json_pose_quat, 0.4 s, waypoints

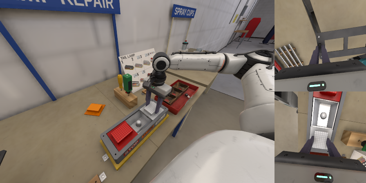R 384 -318 93, 2 1 -100, 99 15 3, 55. L 396 548 204, 0 0 -100, -5 -100 0, 11. Base. Camera 142 -49 474, 65 -45 -61, -57 -82 0
{"right": {"position": [0.384, -0.318, 0.093], "rotation": [0.006, 0.651, 0.759, 0.012], "gripper": 0.055}, "left": {"position": [0.396, 0.548, 0.204], "rotation": [0.001, 1.000, -0.023, -0.002], "gripper": 0.011}, "base": [0.000, 0.000, 0.000]}

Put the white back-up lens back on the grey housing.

{"right": {"position": [0.385, -0.318, 0.090], "rotation": [-0.002, 0.651, 0.759, 0.002], "gripper": 0.072}, "left": {"position": [0.395, 0.547, 0.205], "rotation": [0.004, 1.000, -0.023, -0.001], "gripper": 0.000}}
